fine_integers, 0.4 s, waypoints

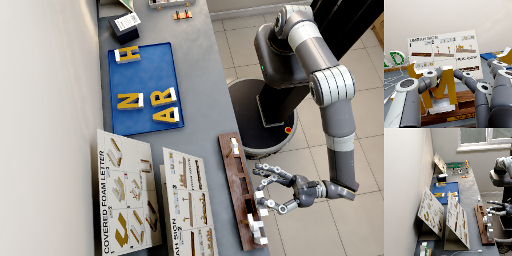R 290 603 185, 100 -7 -4, -8 -98 -17, 22, tips 0 -24 175, 30 94 176, 0 21 178, -30 95 176. Base. Camera 562 663 1125, -6 -35 -94, -99 15 0
29024,60304,18509,-22057,2654,-21267,2217,0,-2442,17547,3034,9431,17639,0,2104,17813,-3034,9528,17647,0,0,0

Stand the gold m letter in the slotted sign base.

30007,60698,15257,-21822,2523,-21479,752,0,-1824,17367,3034,9399,17653,0,1148,17525,-3034,9494,17662,30,5,-14
